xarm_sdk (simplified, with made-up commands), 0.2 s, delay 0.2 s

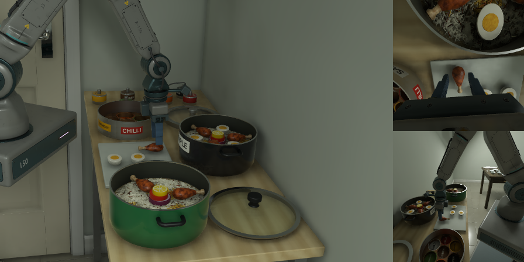R 427 227 59, 5 4 -100, 54 -84 0, 44. Base. Camera 885 -1059 668, -23 89 -39, 96 28 7
arm.set_servo_cartesian([427.5, 227.2, 59.4, -179.9, -3.6, 32.6])
arm.set_gripper_position(338)
base.move(0.0, 0.0, 0.0)

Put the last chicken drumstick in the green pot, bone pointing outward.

arm.set_servo_cartesian([427.4, 227.1, 49.3, -180.2, -3.9, 32.1])
arm.set_gripper_position(315)
